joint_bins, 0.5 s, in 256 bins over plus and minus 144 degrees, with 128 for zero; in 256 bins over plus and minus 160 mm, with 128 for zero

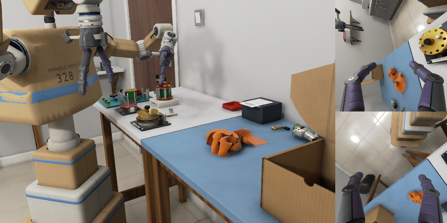R joints 154 26 -123 111 -71 49 77, 335 -234 1083, 0 0 -100, 0 100 0, 126, tips 0 -74 146, 0 74 147. L joints 54 66 -28 116 -67 34 76, 364 204 1038, 10 -88 -47, -24 44 -87, 77, tips 0 51 146, 0 -43 147. Torso joints 443. Base. Camera 769 -939 1236, -31 91 -29, 95 31 -5

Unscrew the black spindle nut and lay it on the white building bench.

128 128 128 128 128 128 128 255 128 128 128 128 128 128 152 126 105 136 124 121 87 98 128 117 128 128 135 128 129 128 128 128
